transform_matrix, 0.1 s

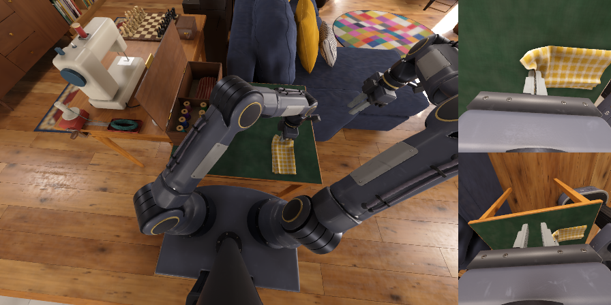R 504 -442 183, 2 20 -98, -100 7 0, 26. L 431 -208 33, -1 0 -100, -100 -1 1, 2. Base. Head 6 64. Camera 34 4 655, 43 5 -90, 10 -99 0
right matrix: -0.072 -0.997 0.016 0.504 -0.976 0.074 0.204 -0.442 -0.205 -0.001 -0.979 0.183; gripper: 0.026
left matrix: 0.010 -1.000 -0.009 0.431 -1.000 -0.010 0.001 -0.208 -0.001 0.009 -1.000 0.033; gripper: 0.002
base: 0.000 0.000 0.000
head: 0.101 1.122

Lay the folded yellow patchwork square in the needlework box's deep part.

right matrix: -0.072 -0.997 0.016 0.505 -0.976 0.074 0.204 -0.442 -0.205 -0.001 -0.979 0.182
left matrix: 0.010 -1.000 -0.002 0.429 -1.000 -0.010 0.003 -0.208 -0.003 0.002 -1.000 0.049; gripper: 0.003
